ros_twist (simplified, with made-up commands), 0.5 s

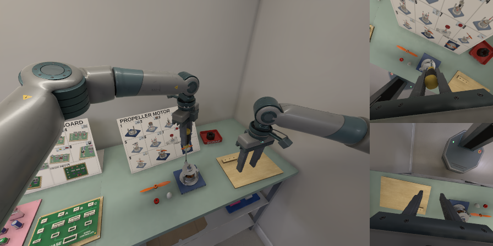R 467 -343 188, 0 0 -100, -17 99 0, 56. L 618 -125 235, 0 0 -100, 72 -69 0, 29. Base. Camera 143 -21 668, 80 -17 -57, -20 -98 0

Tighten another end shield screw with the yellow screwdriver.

right_twist: {linear: {x: 0.000, y: 0.000, z: 0.000}, angular: {x: 0.00, y: 0.00, z: 0.00}}
right_gripper: {position: 0.056}
left_twist: {linear: {x: -0.002, y: 0.002, z: -0.013}, angular: {x: 0.00, y: 0.00, z: 1.00}}
left_gripper: {position: 0.019}
cmd_vel: {linear: {x: 0.000, y: 0.000}, angular: {z: 0.000}}
